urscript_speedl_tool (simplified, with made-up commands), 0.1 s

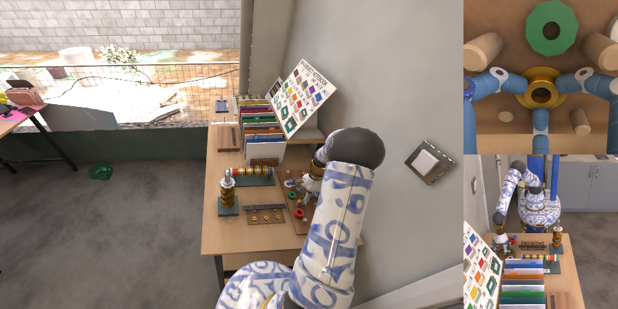R 338 721 496, -1 100 0, 45 0 89, 33, tips 0 -23 133, 21 12 133, -22 12 133. Base. Camera 735, 0 68 74, 100 0 0

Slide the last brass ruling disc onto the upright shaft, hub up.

speedl(in_tool([0.000, 0.000, 0.000, 0.00, 0.00, 0.00]), a=5)
rq_move(227)
set_thumb([0.000, 0.038, -0.016])
set_index([-0.047, -0.027, -0.032])
set_middle([0.047, -0.031, -0.027])
set_base([0.000, 0.000, 0.00])
